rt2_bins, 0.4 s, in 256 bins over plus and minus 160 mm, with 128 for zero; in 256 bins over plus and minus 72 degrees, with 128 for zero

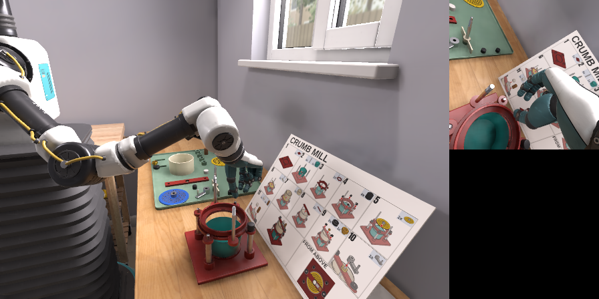R 580 -409 161, 4 0 -100, 81 59 3, 24, tips 15 28 125, 24 67 125, 6 66 125, -10 40 67, -21 39 59. Base. Camera 365 -926 490, 29 89 -36, 95 -31 1

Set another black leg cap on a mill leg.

0 125 203 115 128 130 151 191 128 128 128 128 128 128 128 128 128 128 128 128 128 128 128 128 128 128
